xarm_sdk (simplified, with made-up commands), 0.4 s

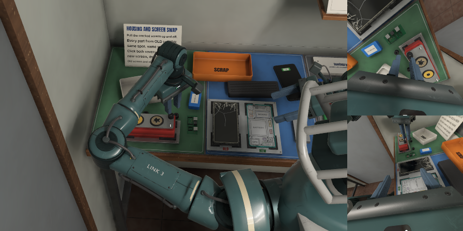R 365 4 148, 20 84 -51, 97 -24 -1, 78. L 467 286 91, 1 0 -100, -52 85 0, 25. Base. Camera -308 417 1010, 62 -11 -77, -17 -98 0
right.set_servo_cartesian([365.5, 3.8, 147.6, -179.4, -59.4, 75.9])
right.set_gripper_position(606)
left.set_servo_cartesian([466.8, 286.4, 90.7, -179.9, 0.3, -148.8])
left.set_gripper_position(190)
base.move(0.0, 0.0, 0.0)

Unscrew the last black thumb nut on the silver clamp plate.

right.set_servo_cartesian([365.3, 3.9, 147.6, -179.2, -59.3, 75.7])
left.set_servo_cartesian([456.1, 292.3, 91.4, -179.9, 0.3, -191.7])
